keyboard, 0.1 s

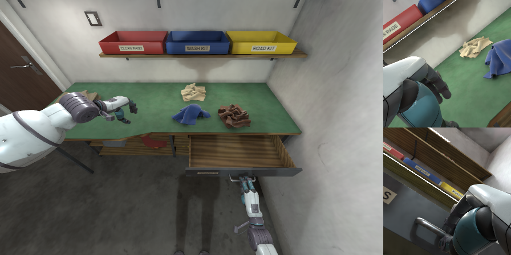R 290 752 251, 0 38 93, 0 -93 38, 5, tips 22 46 153, 29 71 155, 6 71 155. L -330 478 505, 7 97 24, -25 25 -94, 47, tips 22 -25 153, 30 -91 155, 6 -92 155. Base. Head 0 49. Camera 1464, 0 75 66, 100 0 0

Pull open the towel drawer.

R> s2 x5
